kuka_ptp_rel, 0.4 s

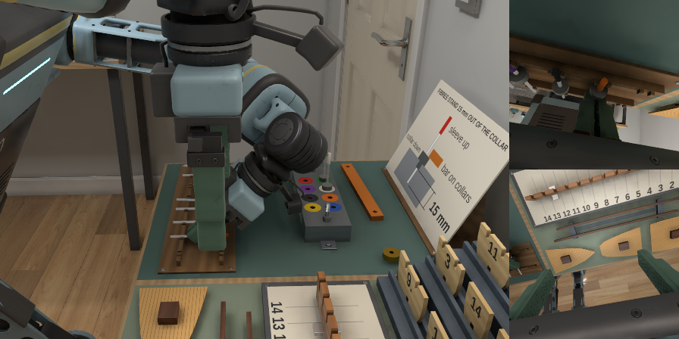R joints 5 132 35 109 127 -82 38, 445 -319 1085, 0 0 -100, 0 -100 0, 110. L joints 112 2 -98 69 128 -98 68, 394 -36 864, -71 -2 -70, 2 -100 0, 3. Torso joints 381. Base. Camera 472 -709 1303, 2 90 -44, 100 -2 0

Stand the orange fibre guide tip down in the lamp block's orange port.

R: PTP_REL {A1 -0.09, A2 -0.01, A3 -0.04, A4 0.08, A5 -0.05, A6 0.10, A7 0.04}
L: PTP_REL {A1 4.68, A2 2.37, A3 0.86, A4 4.95, A5 -1.64, A6 1.28, A7 2.54}
L: GRIP(0.3)
